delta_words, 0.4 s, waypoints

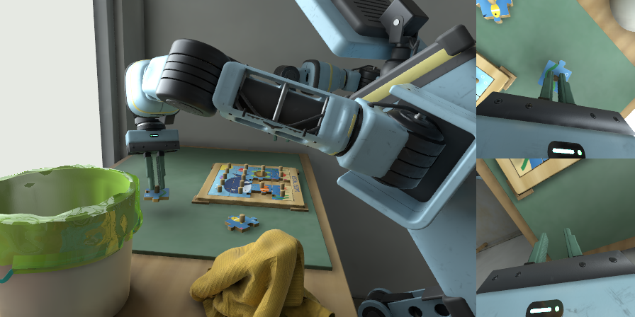R 161 248 1203, 0 100 1, -96 0 28, 33. L -171 273 752, 16 92 -37, -91 0 -40, 10. Base. Camera 348, 1 26 96, 100 -4 0

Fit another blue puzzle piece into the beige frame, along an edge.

R right 0 L right 92 up 4 away 37 cw 39 close 10 B500500500
